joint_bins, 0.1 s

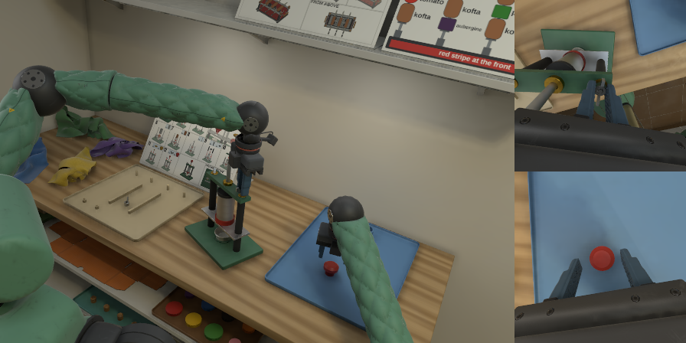R joints -4 77 31 121 80 -102 -150, 577 -626 70, 34 -4 -94, -13 -99 0, 60. L joints 130 -6 -100 82 -49 85 27, 589 -345 235, 0 1 -100, -82 -57 -1, 16. Torso joints 384. Base. Camera -399 -463 843, 87 7 -48, 14 -98 11

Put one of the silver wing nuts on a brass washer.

128 128 128 128 128 128 128 139 128 128 128 128 128 128 128 95 128 128 128 128
